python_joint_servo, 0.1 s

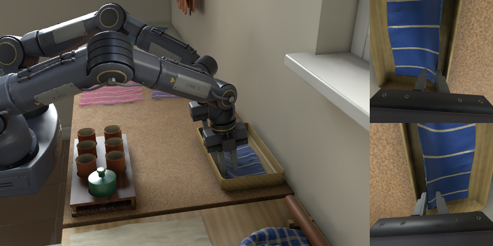R joints 13 61 21 64 -47 55 -68, 645 -224 40, 14 0 -99, 99 0 14, 20. L joints -19 78 9 45 -35 62 -53, 645 -39 40, 13 0 -99, -99 0 -13, 20. Torso joints 524. Base. Camera 349 -1168 676, 16 88 -45, 98 -19 -1
right.servo_j([0.225, 1.072, 0.361, 1.121, -0.827, 0.967, -1.186])
right.gripper.move(0.020)
left.servo_j([-0.324, 1.358, 0.160, 0.778, -0.613, 1.085, -0.926])
left.gripper.move(0.020)
torso.move(0.524)
base.move(0.000, 0.000, 0.000)

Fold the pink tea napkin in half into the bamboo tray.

right.servo_j([0.216, 1.050, 0.373, 1.104, -0.803, 1.029, -1.205])
left.servo_j([-0.327, 1.338, 0.172, 0.760, -0.594, 1.138, -0.936])
